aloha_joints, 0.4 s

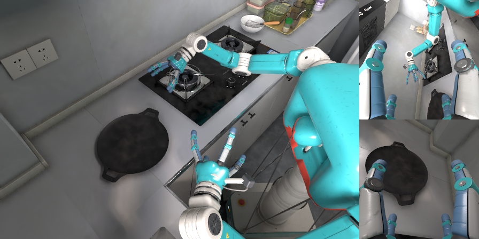R joints 41 42 -2 93 -112 69 -90, 628 -292 186, 69 54 -48, 48 -84 -26, 126, tips 0 -73 123, 72 0 123, 0 72 123, -72 0 123. L joints 57 28 -1 87 -60 92 -152, 458 116 331, -29 -95 -11, -89 31 -33, 126, tips 0 73 123, 73 0 123, 0 -73 123, -73 0 123. Torso joints 377. Camera 573 459 884, -2 -62 -79, -100 2 2
[0.990, 0.495, -0.021, 1.515, -1.042, 1.600, -2.659, 1.00, 0.000, 0.073, 0.123, 0.073, 0.000, 0.123, 0.000, -0.073, 0.123, -0.073, 0.000, 0.123, 0.717, 0.734, -0.028, 1.629, -1.960, 1.199, -1.569, 1.00, 0.000, -0.073, 0.123, 0.072, 0.000, 0.123, 0.000, 0.072, 0.123, -0.072, 0.000, 0.123, 0.377]

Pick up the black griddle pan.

[0.989, 0.495, -0.022, 1.515, -1.042, 1.600, -2.660, 1.00, 0.000, 0.073, 0.123, 0.073, 0.000, 0.123, 0.000, -0.073, 0.123, -0.073, 0.000, 0.123, 0.896, 0.727, -0.344, 1.455, -2.133, 1.146, -1.412, 1.00, 0.000, -0.073, 0.123, 0.072, 0.000, 0.123, 0.000, 0.072, 0.123, -0.072, 0.000, 0.123, 0.378]
